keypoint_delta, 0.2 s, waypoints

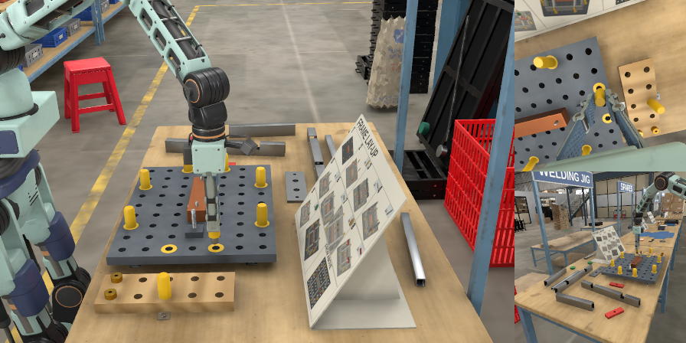R -101 589 1046, 0 100 0, 1 0 -100, 23. Base. Camera 1523, -1 42 91, 100 2 0

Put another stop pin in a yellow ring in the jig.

R502506503499500489499500512 B500500500
